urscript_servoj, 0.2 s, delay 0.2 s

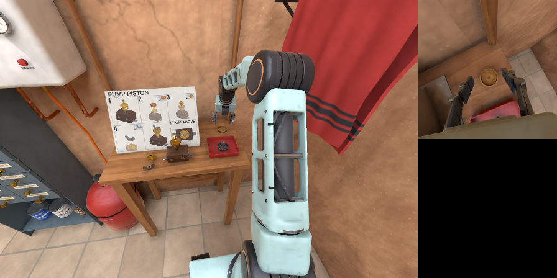R joints 11 37 11 81 -14 41 -164, 702 -50 69, 38 -6 -92, -18 -98 -1, 78. Torso joints 233. Base. Camera 4 124 557, 75 -10 -66, -13 -99 0
servoj([0.1856, 0.6399, 0.1930, 1.4152, -0.2390, 0.7148, -2.8587])
rq_move(112)
set_torso([0.233])
set_base([0.000, 0.000, 0.0000])

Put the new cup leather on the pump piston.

servoj([0.1833, 0.6477, 0.1879, 1.4547, -0.2492, 0.6673, -2.8459])
